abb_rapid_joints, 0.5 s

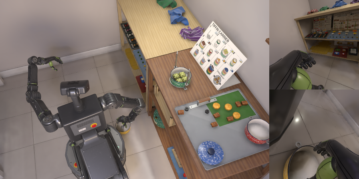R joints 3 50 -78 67 -107 -18 157, 200 -324 88, 0 -1 -100, 85 53 -1, 84, tips 15 -2 125, 21 96 125, 4 97 125, -12 97 122, -27 97 106. L joints 81 15 -42 51 92 -83 -16, 605 39 722, -23 -39 -89, -60 78 -19, 60, tips 15 -9 125, 21 -85 125, 4 -84 125, -12 -85 122, -27 -87 109. Torso joints 22. Base. Camera -1005 -6 2286, 56 -22 -80, -41 -91 -4
T_ROB_R: MoveAbsJ [2.6,50.5,-78.4,67.1,-107.0,-18.0,156.7], vmax, fine, tool0;
T_ROB_R: g_MoveTo 83.8;
T_ROB_R: Set_thumb [15.2,-2.4,124.5];
T_ROB_R: Set_index [21.1,96.1,125.4];
T_ROB_R: Set_middle [4.2,96.6,125.3];
T_ROB_R: Set_ring [-12.0,96.7,121.6];
T_ROB_R: Set_little [-27.5,97.2,106.0];
T_ROB_L: MoveAbsJ [80.9,15.4,-41.5,51.5,92.4,-82.6,-16.1], vmax, fine, tool0;
T_ROB_L: g_MoveTo 60.3;
T_ROB_L: Set_thumb [15.1,-9.3,124.5];
T_ROB_L: Set_index [20.9,-84.9,125.4];
T_ROB_L: Set_middle [4.1,-84.4,125.4];
T_ROB_L: Set_ring [-12.4,-85.1,121.6];
T_ROB_L: Set_little [-27.2,-86.6,109.4];
Set_torso [22.4];
Set_base [0.0,0.0,0.0];

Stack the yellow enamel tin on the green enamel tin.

T_ROB_R: MoveAbsJ [2.5,46.4,-78.9,60.4,-106.5,-20.6,160.4], vmax, fine, tool0;
T_ROB_R: g_MoveTo 86.0;
T_ROB_R: Set_thumb [15.2,-5.4,124.5];
T_ROB_R: Set_index [21.1,99.0,125.5];
T_ROB_R: Set_middle [4.2,99.7,125.3];
T_ROB_R: Set_ring [-12.5,99.6,121.6];
T_ROB_R: Set_little [-27.4,99.7,105.0];
T_ROB_L: MoveAbsJ [80.8,15.4,-41.5,51.5,92.4,-82.5,-16.1], vmax, fine, tool0;
T_ROB_L: Set_thumb [14.8,-9.3,124.5];
T_ROB_L: Set_index [20.9,-85.2,125.1];
T_ROB_L: Set_middle [4.1,-84.6,125.3];
T_ROB_L: Set_ring [-12.5,-85.5,121.6];
T_ROB_L: Set_little [-27.2,-86.4,109.5];
Set_base [0.0,0.1,0.0];
